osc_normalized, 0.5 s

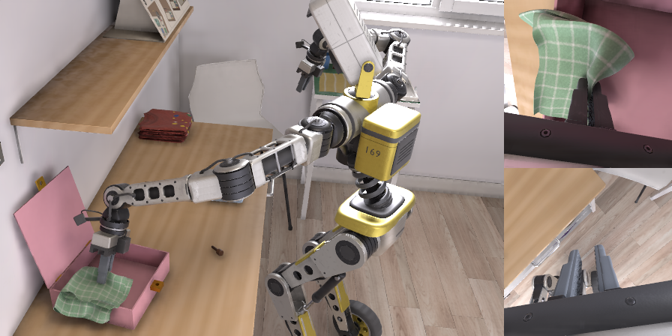R 394 -248 251, 30 2 -95, 6 -100 0, 18. L 282 756 75, -13 43 -89, 36 -82 -44, 4. Base. Camera -556 1301 1002, 51 -68 -53, -78 -63 6

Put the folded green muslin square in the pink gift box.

[0.000, 0.000, 0.000, 0.000, 0.000, 0.000, 0.66, 0.087, -0.178, -0.160, -0.231, -0.086, 0.005, 0.93, 0.000, 0.000, 0.000]
